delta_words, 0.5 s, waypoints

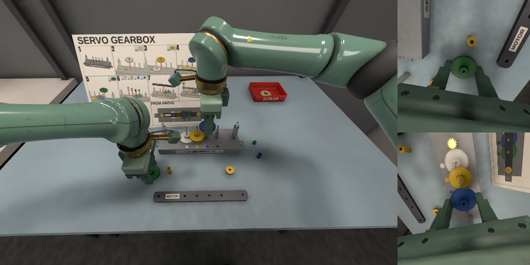R 27 318 309, 0 100 0, -2 0 100, 46. L -139 401 200, 0 100 0, 2 0 -100, 46. Base. Head -8 49. Camera 414, 0 75 66, 100 0 0

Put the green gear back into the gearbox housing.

R down 31 tipaway 0 close 10 L down 1 tipaway 0 close 10 B500500500
